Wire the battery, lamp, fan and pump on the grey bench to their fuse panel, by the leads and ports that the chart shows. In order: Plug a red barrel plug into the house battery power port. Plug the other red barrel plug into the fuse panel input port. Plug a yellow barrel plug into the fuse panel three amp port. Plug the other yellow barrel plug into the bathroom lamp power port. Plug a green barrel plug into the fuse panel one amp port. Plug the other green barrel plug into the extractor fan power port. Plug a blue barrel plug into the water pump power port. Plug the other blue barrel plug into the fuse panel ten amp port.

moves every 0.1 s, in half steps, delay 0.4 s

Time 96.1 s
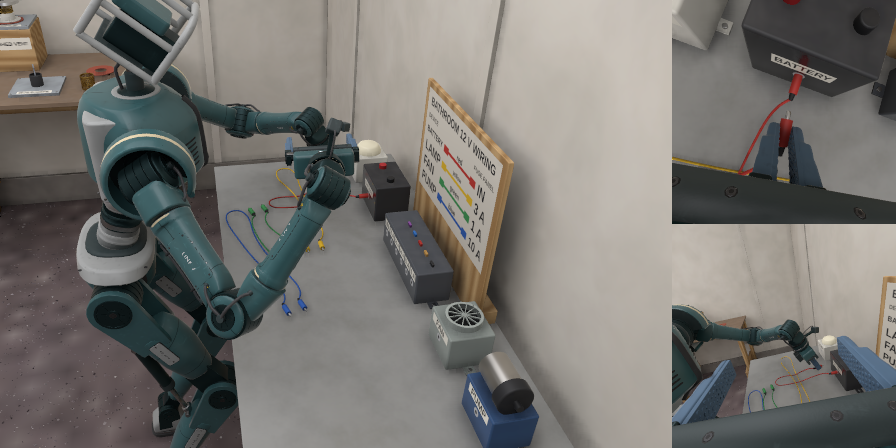C534 R494638532490508599599496510110e457694464 L509717625541590514532500405011e433691668

L534516399499508499500
L540522405499506499500
L546534424499506499500
L547542448
L542542477
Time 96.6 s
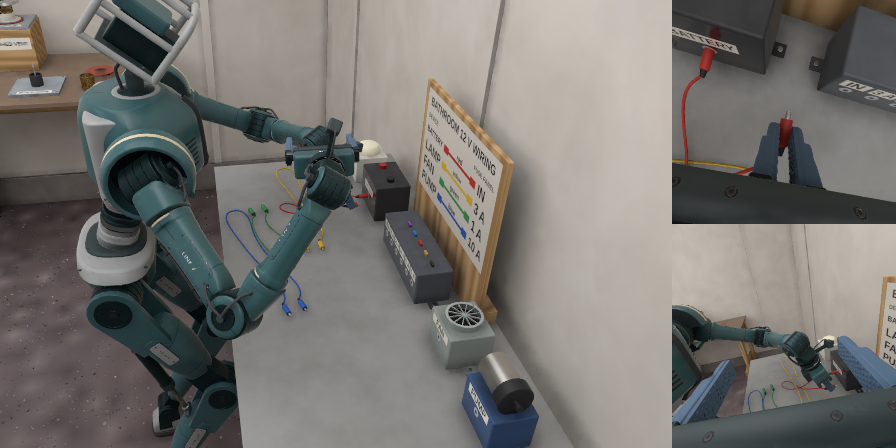C534 R494638532490508599599496510110e457694464 L517718597542590511525500403011e449686651

L532534495
L517520503
L506506503500500500500
hold
L500500500
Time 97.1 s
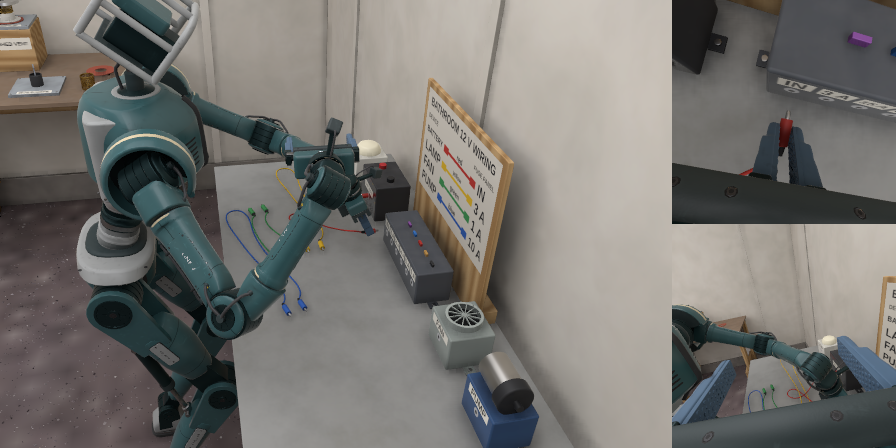C534 R494638532490508599599496510110e457694464 L529727582543590510522500402011e455685633

hold
L504502501
L509502503
L510502501
L509502503
L509502503
L511500503
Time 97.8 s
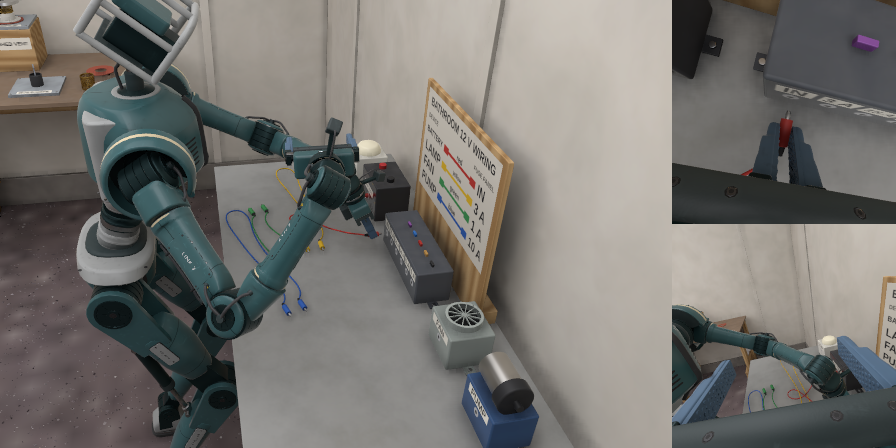C534 R494638532490508599599496510110e457694464 L531729583543590510522500402011e455685632

L510500501
L510500501
L510500504
L511500503
L516500504
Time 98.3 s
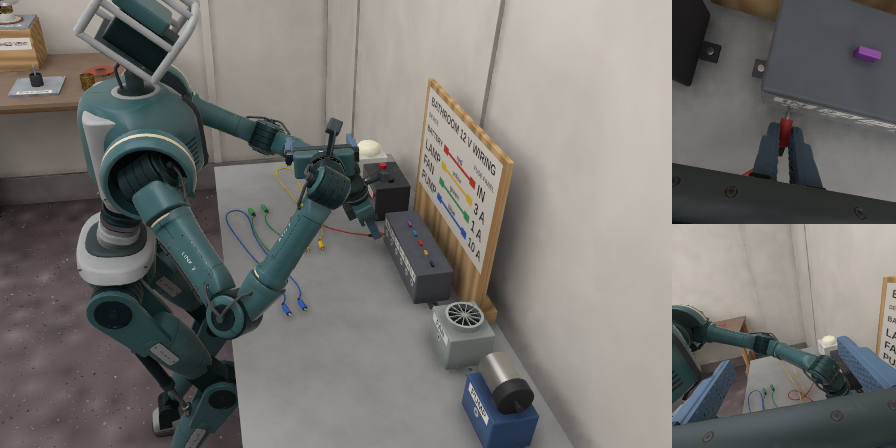C534 R494638532490508599599496510110e457694464 L533729584543590510522500402011e456684631

L517504503
L517504503
L520504503
hold
hold
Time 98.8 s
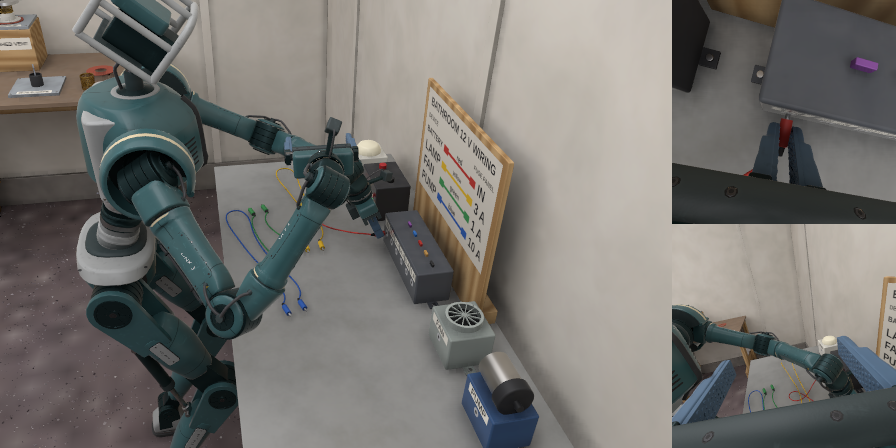C534 R493638533490508599599496510110e457694464 L535729584542590510522500402011e457683630

hold
L503504500
L496504499
hold
hold
hold
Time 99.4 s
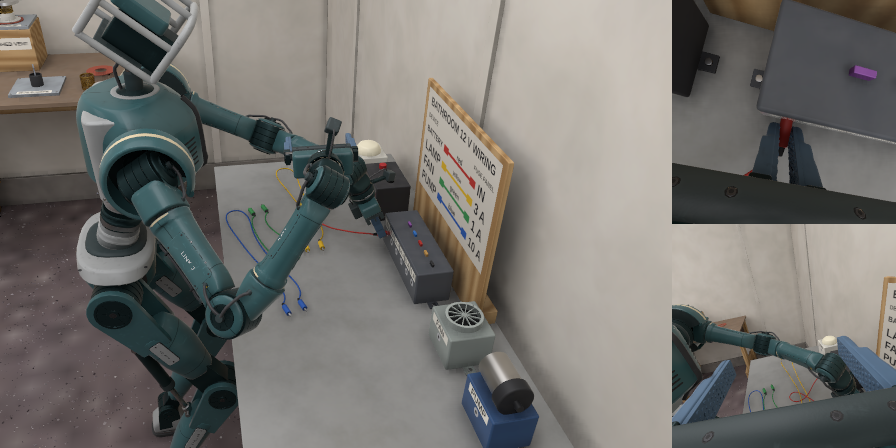C534 R493638533490508599599496510110e457694464 L536729584541590510522501402011e457682628

hold
L496504499499500501513
hold
hold
hold
hold
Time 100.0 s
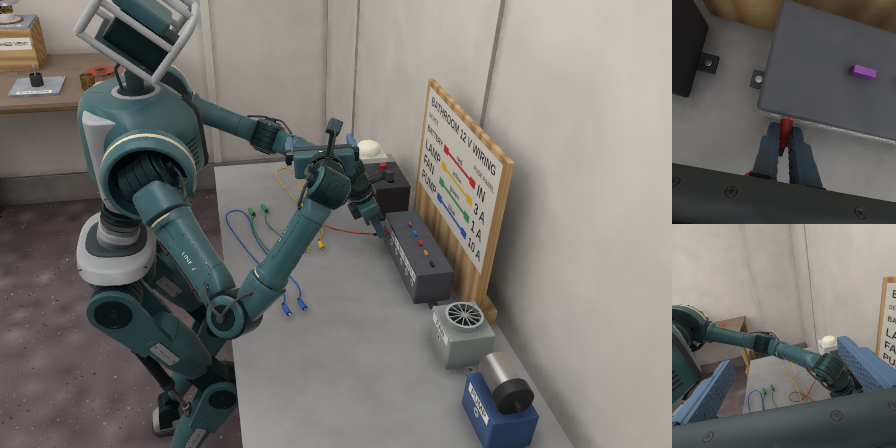C534 R494638532490508599599496510110e457694464 L536729584543590510522500402011e457683630

hold
L491482497501500501508
L483462497500504500500
L477450497500520500500
L475450500500538500500
L467456502500552500500
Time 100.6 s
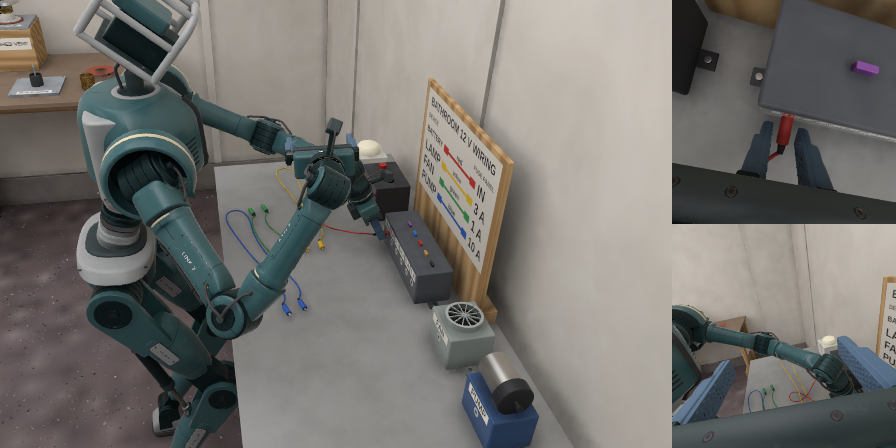C534 R494638532490508599599496510110e457694464 L536730584543590509522500402024e456684630

L455464506499560499500
L445474511499562499500
L441484512500564500500
L438496512500564500500
L438502512500564500500
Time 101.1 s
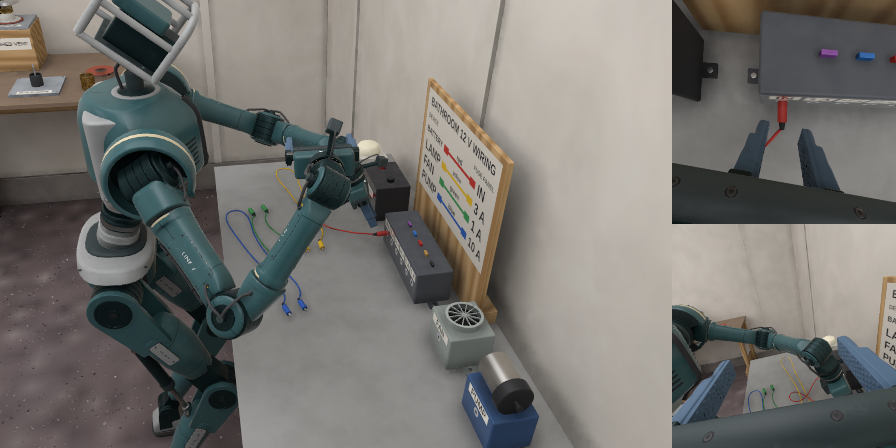C534 R494638532490508599599496510110e457694464 L529718584543590499497500400032e456681640

L437510514500564500500
L438516512499562499500
L441522512499560499500
L445524511500556500500
L455526506500550500500
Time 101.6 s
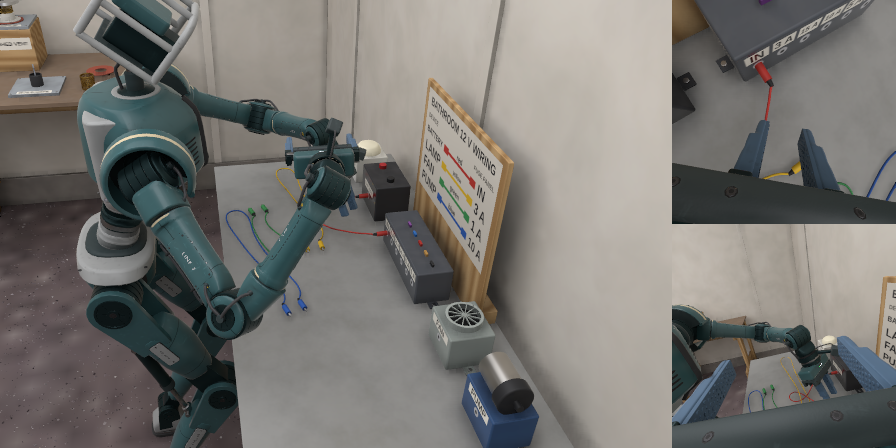C534 R494638532490508599599496510110e457694464 L513714586535590475441500419032e448681658

L467526502500540500500
L480526497500526500500
L489524494500512500500
L496516496500504500500
hold
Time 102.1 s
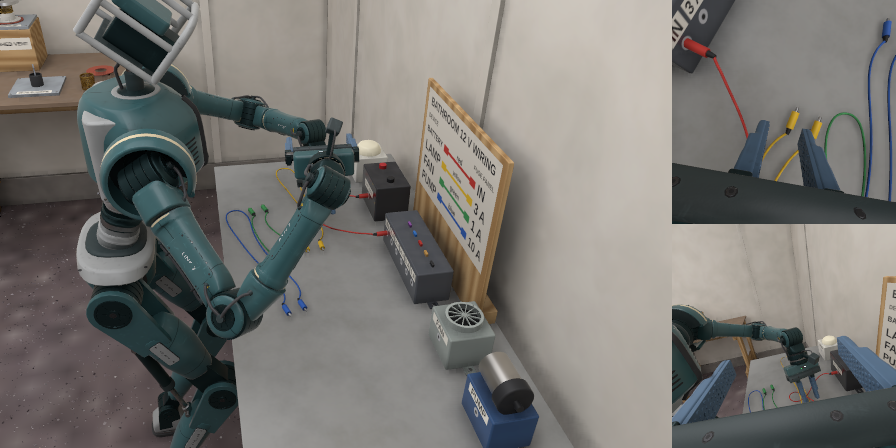C534 R494638532490508599599496510110e457694464 L498720589517590460408500461032e440683667

hold
hold
L503522491500502500500
L505546483
L507554479
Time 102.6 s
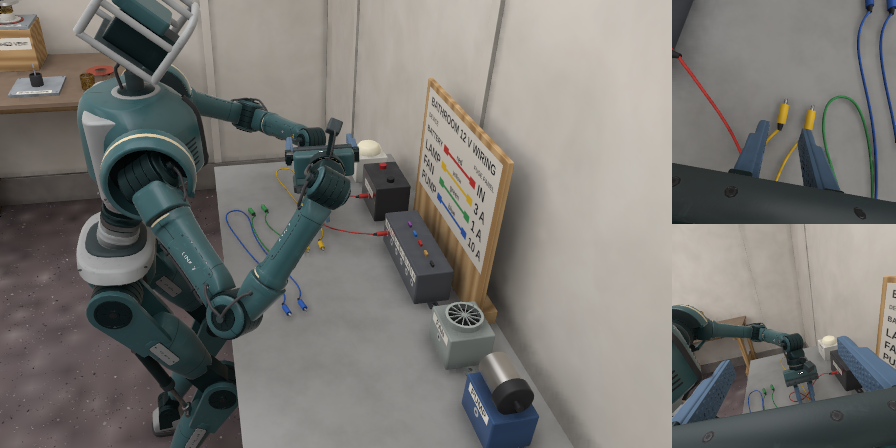C534 R494638532490508599599496510110e457694464 L495725588512590458404500473032e439685667

L505550480
L505538483499500501500
L503528489
L501514493
hold
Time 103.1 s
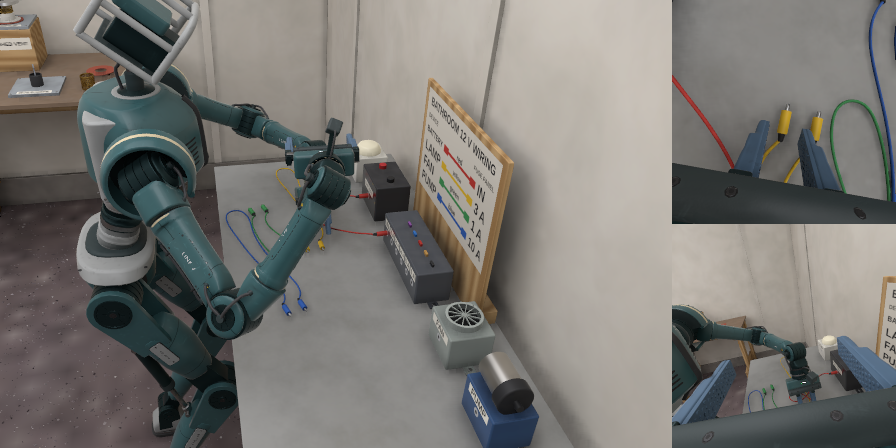C534 R494638532490508599599496510110e457694464 L496734585511590458403500474032e439688664

hold
L500500500501500499468
hold
hold
hold
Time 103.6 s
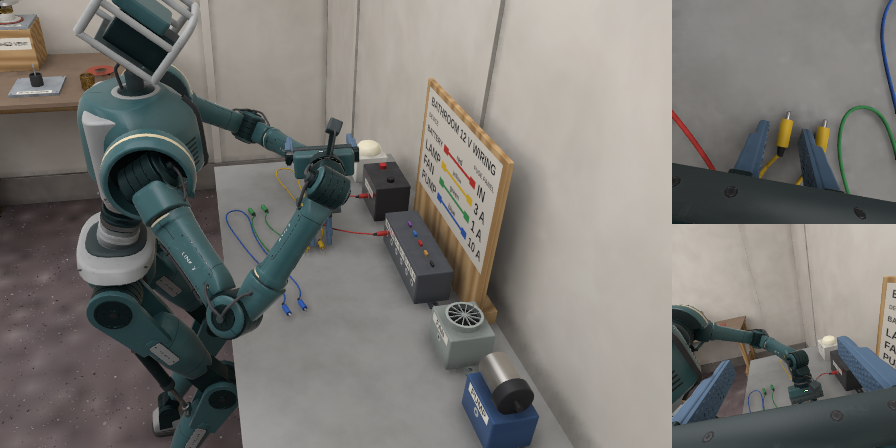C534 R494638532490508599599496510110e457694464 L497739583511590458403499474032e440691661

hold
hold
hold
hold
L503486500499494501500
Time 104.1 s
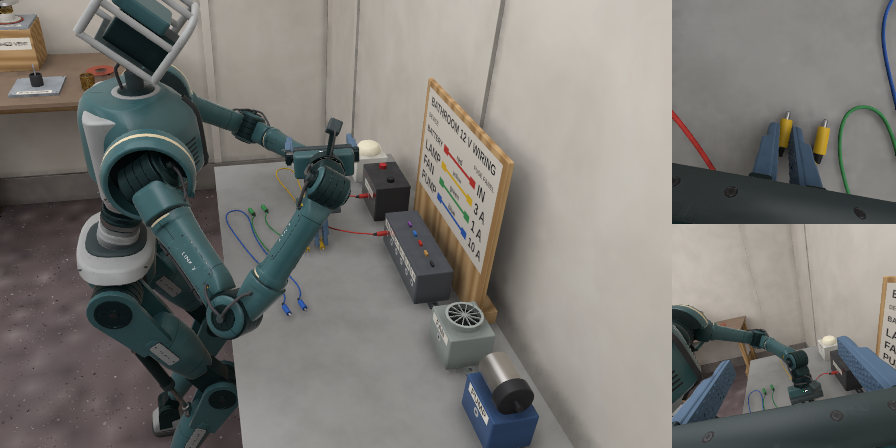C534 R494638532490508599599496510110e457694464 L497739583511590458403500474011e440691661

L507472498499484501500
L516466496501468501500
L523464491501456501500
L534464485501446501500
L542468482501440501500e519504466
L546472481500438500500
L546478481500438500500
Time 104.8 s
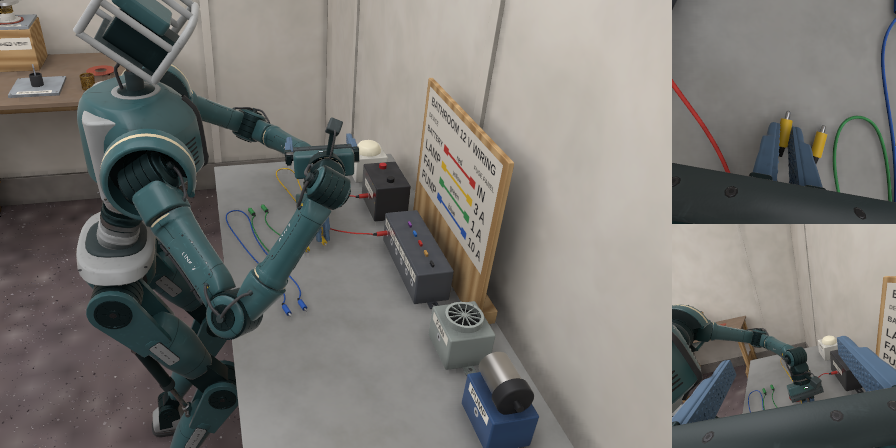C534 R494638532490508599599496510110e457694464 L498735582516590460407499462011e440690661

L549482481501438501500
L551486482501438501500
L551492482501438501500
L551496482500438500500
L549502484500440500500
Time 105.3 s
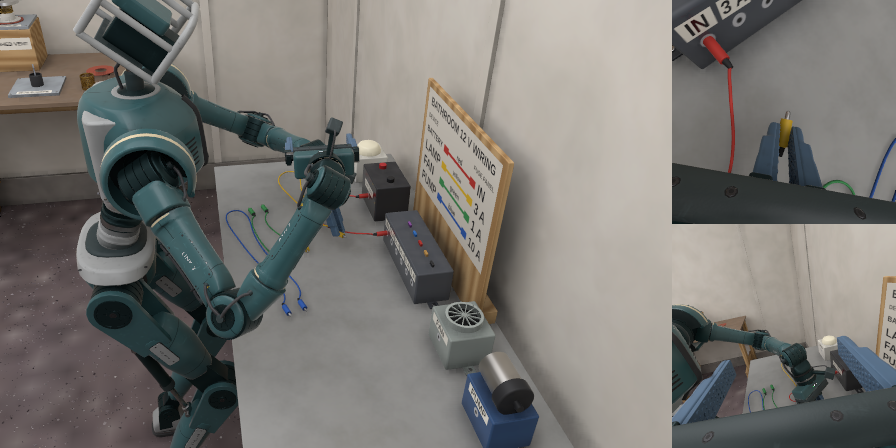C534 R494638532490508599599496510110e457694464 L509726578534590474441499419011e446690652

L545508488501444501500
L538512492501454501500e518478442
L534516497500464500500e516472457
L530520498500480500500e512472476
L524520501e510480487
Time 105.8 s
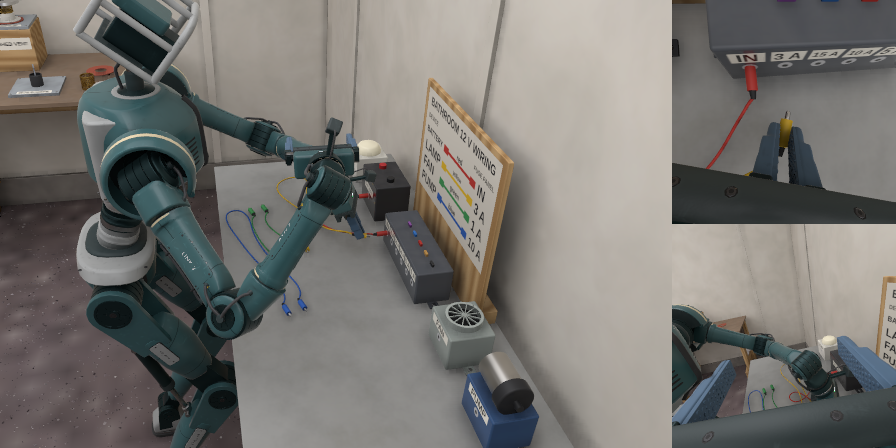C534 R494638532490508599599496510110e457694464 L523724573543590498495500400011e454687633

L513514501e506490494
hold
L500500500
hold
hold
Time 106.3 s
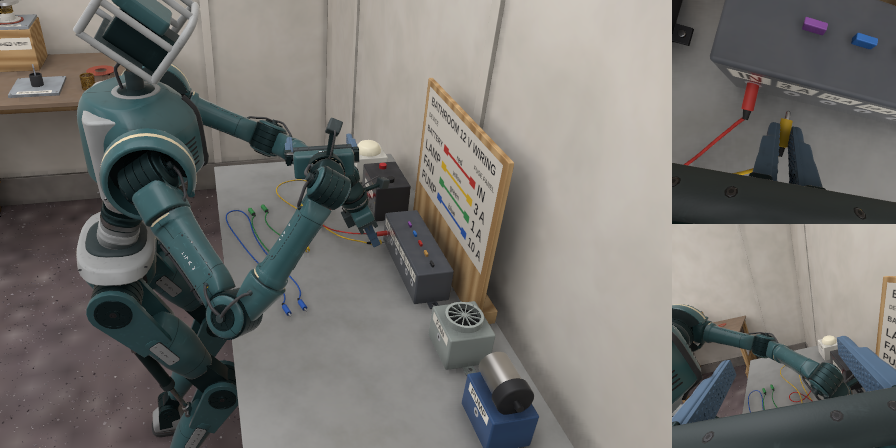C534 R494638532490508599599496510110e457694464 L532728573542590510522501402011e458681622

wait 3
L503500500
L506500500
L508500500
L510500501
L510500501
L510500501
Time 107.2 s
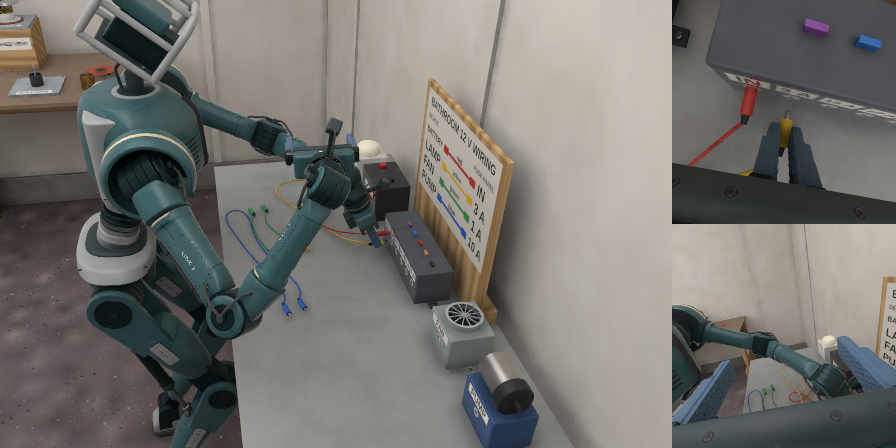C534 R494638532490508599599496510110e457694464 L533729573542590510522500402011e458680622

L511500503
L510500504
L509500503
L510500501499500499500
L514502503
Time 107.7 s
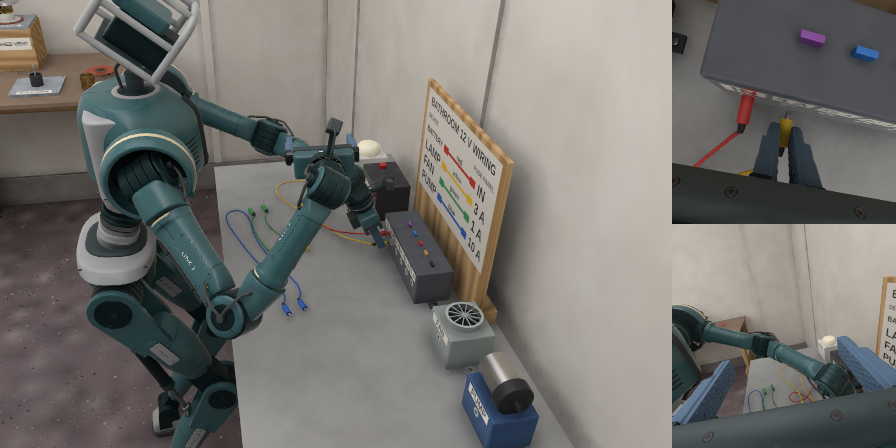C534 R494638532490508599599496510110e457694464 L535729573542590510522500402011e459679621

L516504501
L516504501
L518504501
L520504503
hold
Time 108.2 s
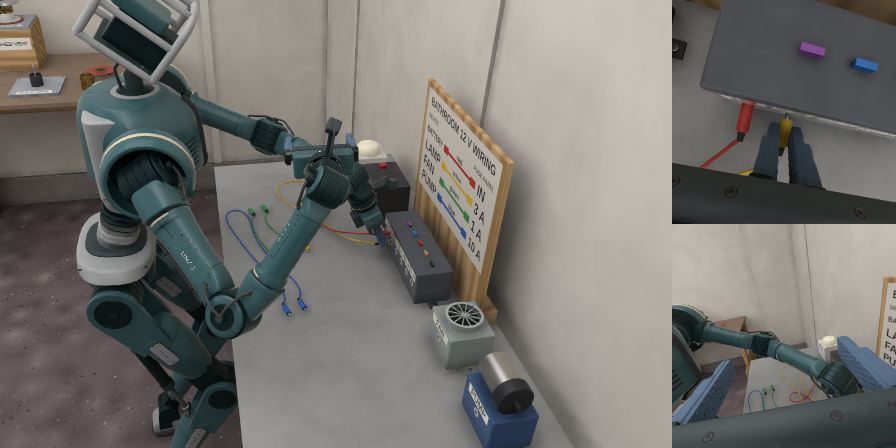C534 R493638533490508599599496510110e456694464 L537729574541591509522500402011e459678620

L501502499500500497500
hold
hold
hold
hold
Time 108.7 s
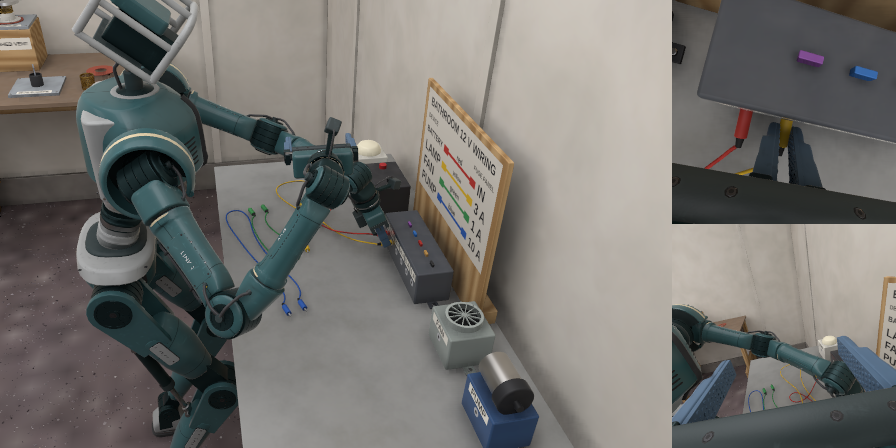C534 R493638532490508599599496510110e456694464 L539729574541591509522500402011e459678618

hold
hold
L497502497
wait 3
L496502496500502500513
hold
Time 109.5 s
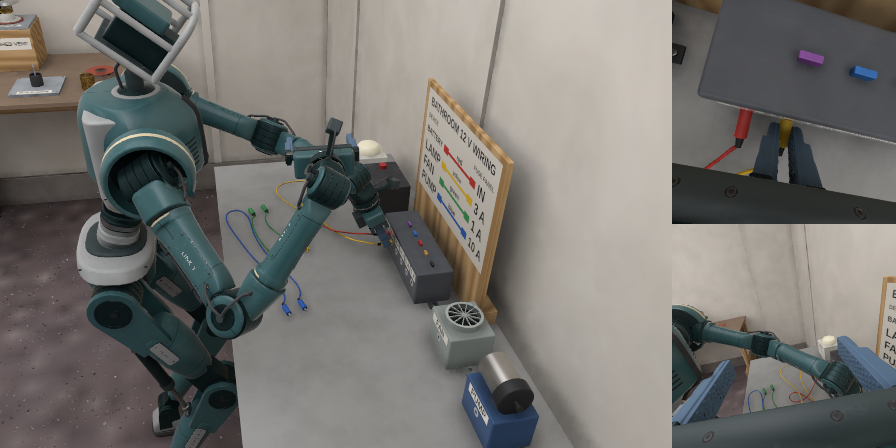C534 R494638533490508599599496510110e457694464 L539729574542590510522500403011e459678619

hold
hold
hold
hold
hold
hold
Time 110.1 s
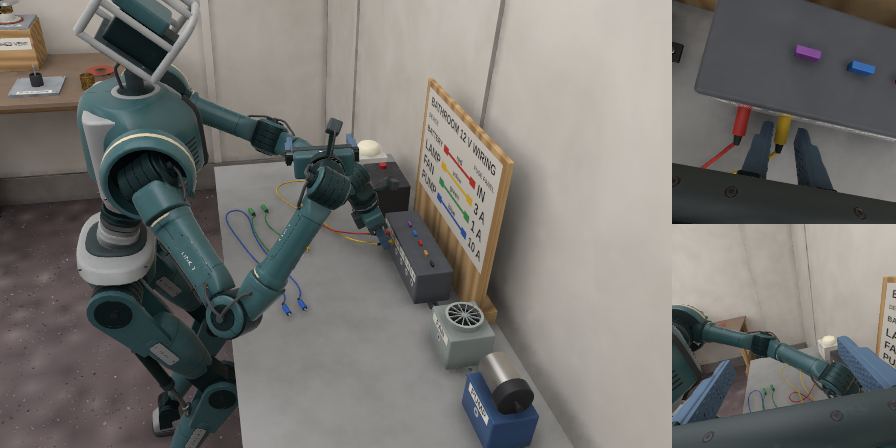C534 R494638532490508599599496510110e456694464 L538729574542590509522500402024e459678619

L499500501
hold
L499500501
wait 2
L493484499500500500508
L484466499500502500500
L477450500500516500500
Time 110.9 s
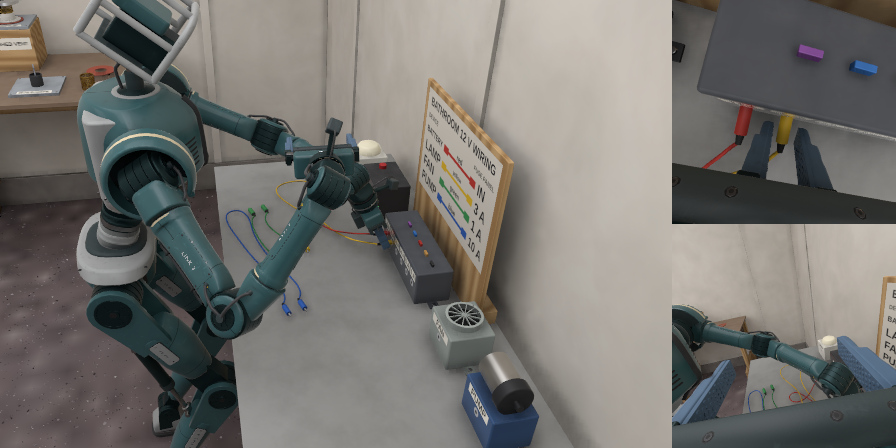C534 R494638532490508599599496510110e457694464 L538729574542590509522500402024e459678620

L472446503500530500500
L461452509499544499500
L446462515499554499500
L437474519500558500500
L435482521500558500500
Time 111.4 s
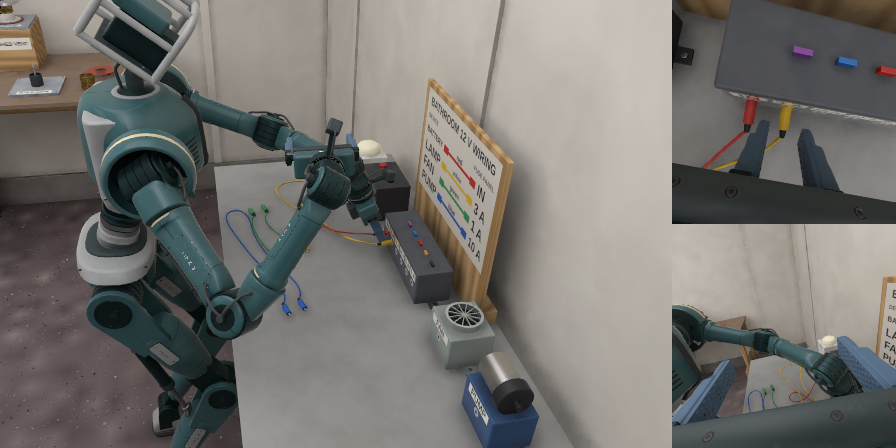C534 R494638532490508599599496510110e457694464 L534721574542590506514500401032e460677624

L434490522500558500500
L431496522500558500500
L430502524500556500500
L431508522500556500500
L431512522500558500500
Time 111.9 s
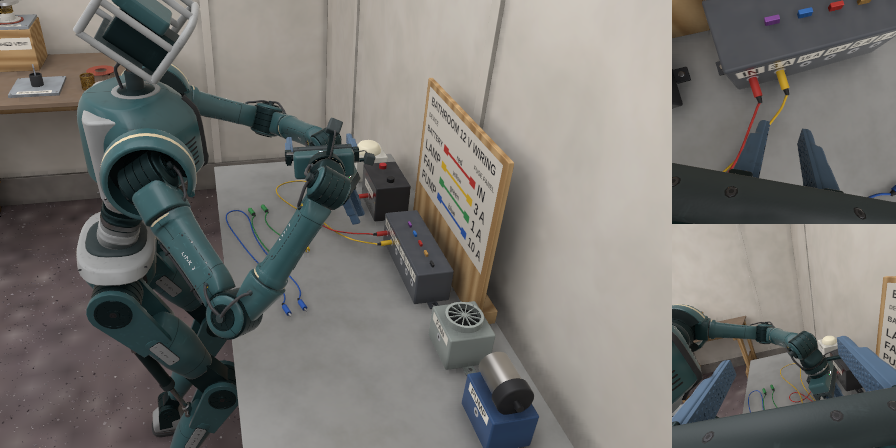C534 R494638532490508599599496510110e457694464 L519713578540590485464500407032e455678645

L431516522500558500500
L434522519500556500500
L441526515500552500500
L451530511500544500500
L463530506499536501500
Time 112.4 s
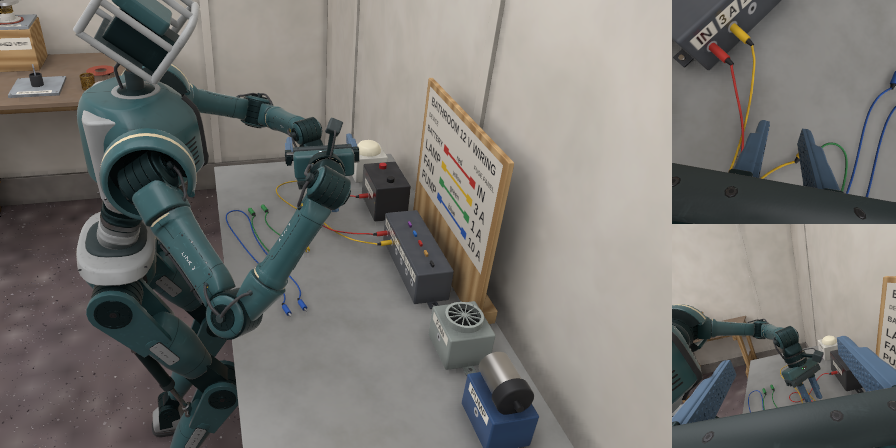C534 R494638532490508599599496510110e457694464 L500715584527590467422500438032e446679662

L479530499500522503500
L489528494501508501500
hold
L499504499
hold
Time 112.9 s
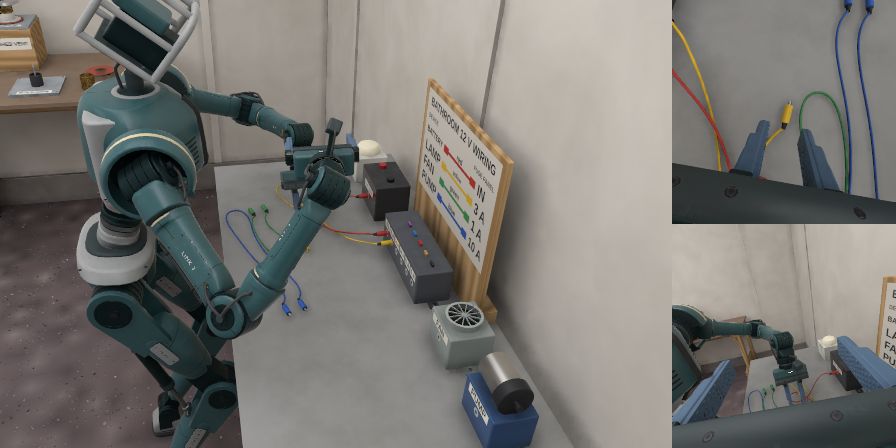C534 R494638532490508599599496510110e457694464 L486722586511590459403500474032e438681670

hold
L504524490500500500489
L507546482
L507554479
L507548479
L505540483
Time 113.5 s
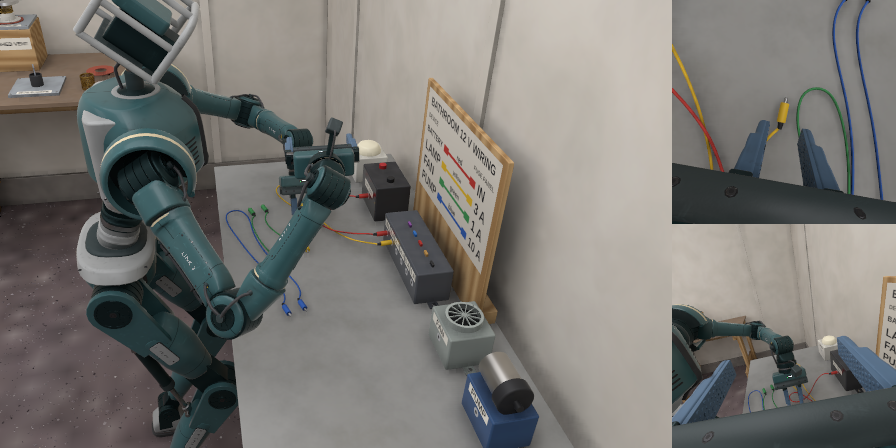C534 R494638532490508599599496510110e457694464 L486726585510591459403500476032e438683670

L504528487
L500514494
L499504499
hold
L500500500500500500479
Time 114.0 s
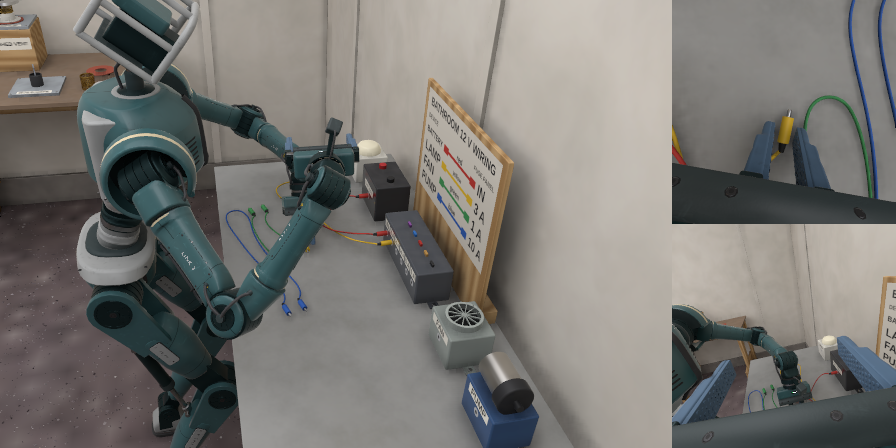C534 R494638532490508599599496510110e457694464 L487738580510591459403500476021e439689664

hold
hold
hold
hold
hold
L500482506
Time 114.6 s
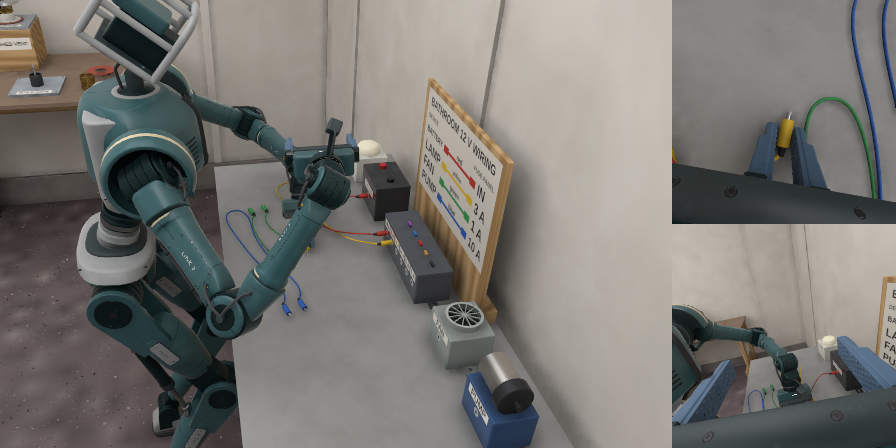C534 R494638532490508599599496510110e457694464 L487740580510591459403500476013e439689664

L500460514500494500500
L505444535500480500500
L508440561500464500500
L510446585500454500500
L511454600501450501500
L513462607500448503500
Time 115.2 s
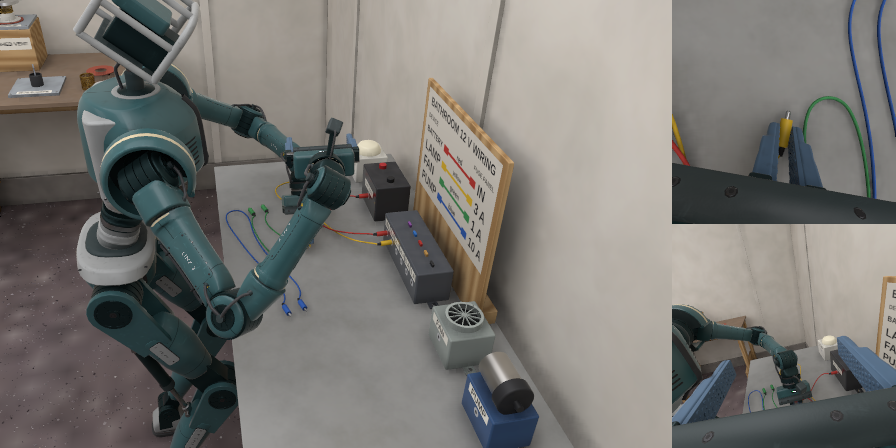C534 R494638532490508599599496510110e457694464 L487735581511591460403500475011e439688665

L514470612500448500500
L514480614500448500500
L514484617501448501500
L517490617501448501500
L517494617501448501500
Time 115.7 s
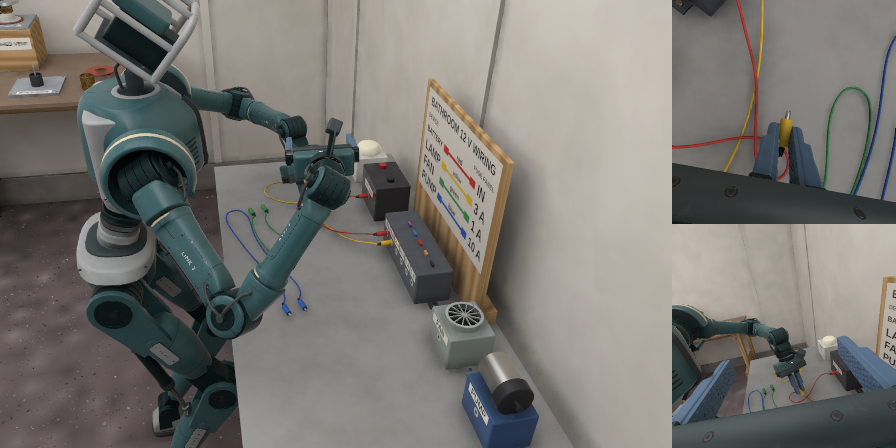C534 R494638532490508599599496510110e457694464 L490721604526591467422500437011e428680680

L520498617501448501500
L521502619500446500500
L523508617500446500500
L527512613501448501500
L534522606501450501500
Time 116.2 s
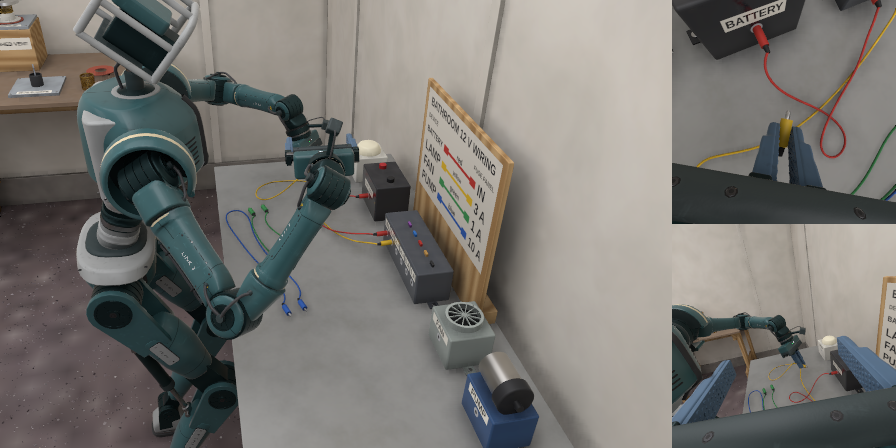C534 R494638532490508599599496510110e457694464 L493717636539591483462499408011e412674691

L537530594500456500500
L539536569500474500500
L540538545501490499500
L534534522
L524528510e520506491
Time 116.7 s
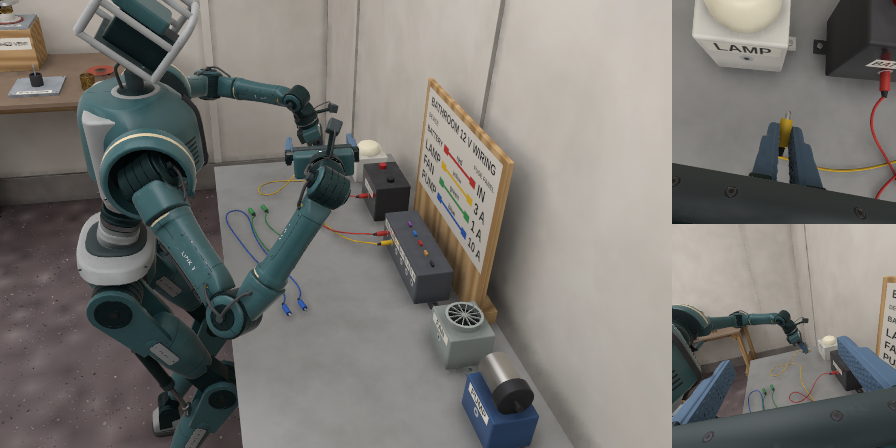C534 R494638532490508599599496510110e457694464 L499720667541591504510499401011e407672693

L513516501
hold
hold
hold
L501500501
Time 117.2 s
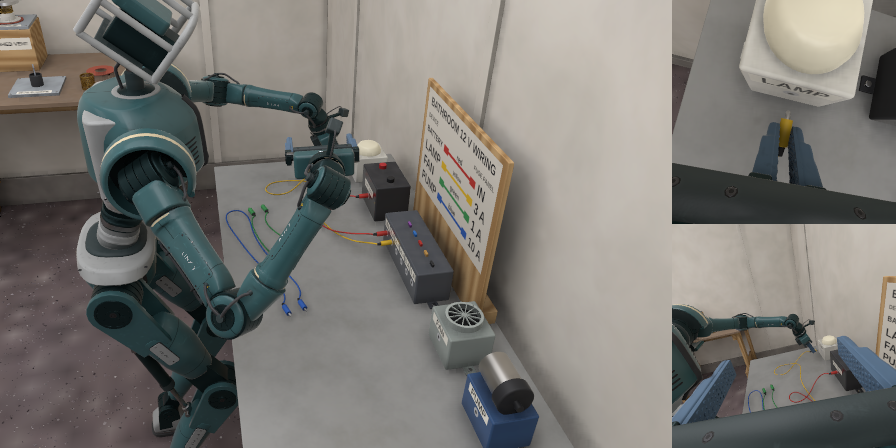C534 R494638532490508599599496510110e457694464 L508729679541591509523500403011e412675690

L504500501
L509498503
L510498501
L509500503
L510500504
L510500504
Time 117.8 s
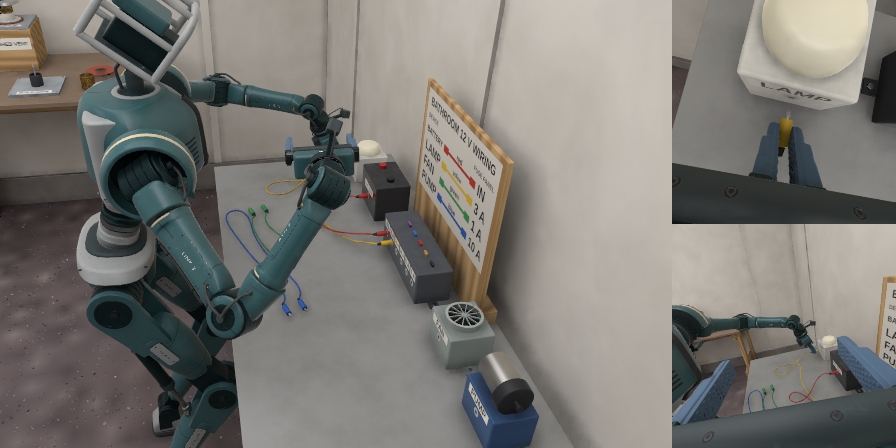C534 R494638532490508599599496510110e457694464 L509729679541591509522500402011e413675690

L510500501
L510500501
L510500501
L511502503
L513502501
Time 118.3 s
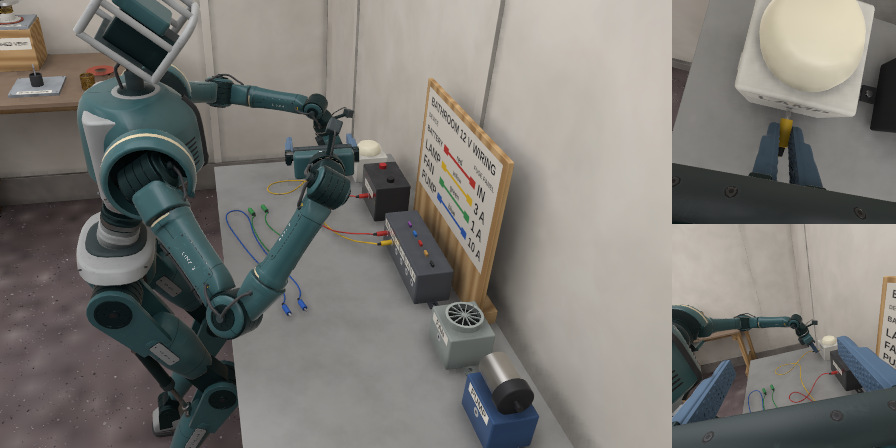C534 R494638532490508599599496510110e457694464 L512729680541591509522500402011e415676689

L514502503
L517502503
L518504504
L518504504
hold
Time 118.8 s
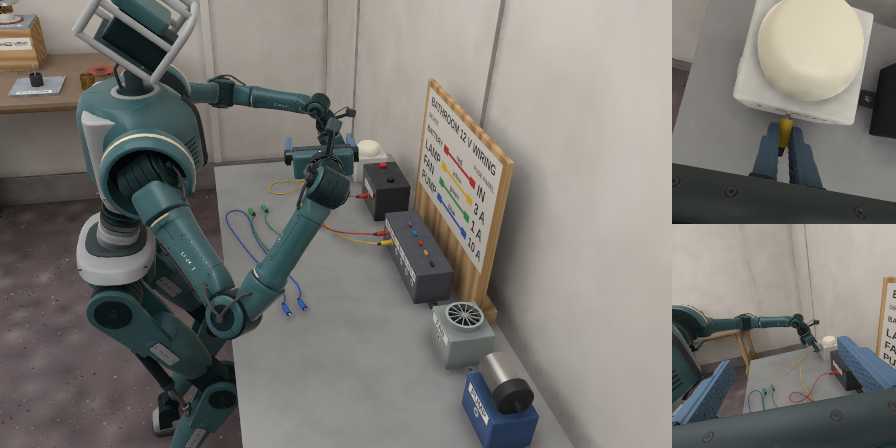C534 R493638532490508599599496510110e457694464 L513729681540591509522500403011e417676688

hold
hold
L503502500
L496502499
L494502497
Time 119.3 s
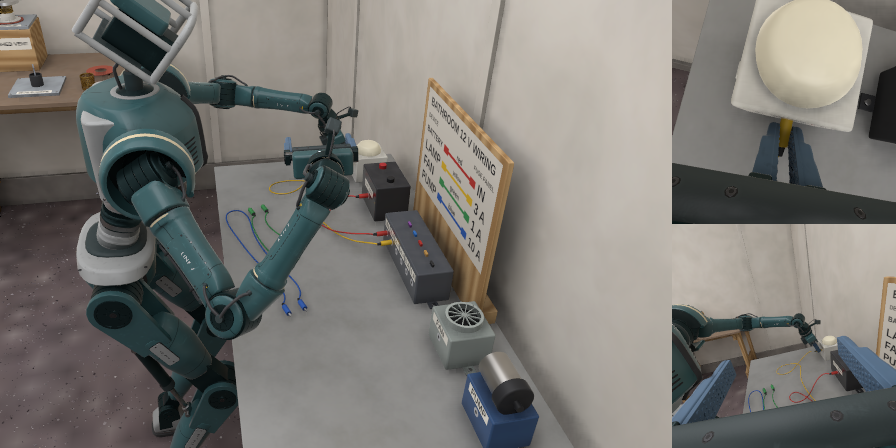C534 R493638532490508599599496510110e457694464 L514729681540591509522500402011e418676687

hold
hold
L500500500500500500500
hold
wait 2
L497500500500500500513
